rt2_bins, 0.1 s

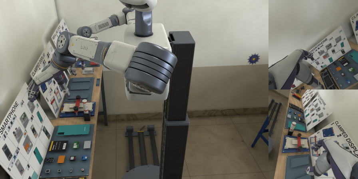R 414 -303 188, 0 0 -100, 54 84 1, 61, tips 15 9 124, 24 85 125, 7 85 125, -10 40 66, -22 40 59. L 390 260 400, 0 0 -100, -100 0 0, 96, tips 15 12 123, 21 -106 124, 4 -106 125, -13 -107 122, -28 -104 102. Base. Camera 104 1003 902, -1 -84 -55, -100 2 -2

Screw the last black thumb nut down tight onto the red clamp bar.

0 128 124 130 128 128 128 95 128 128 128 128 128 128 128 128 128 128 128 128 128 128 128 128 128 128 128 128 128 0 128 128 128 128 128 128 128 128 128 128 128 128 128 128 128 128 128 128
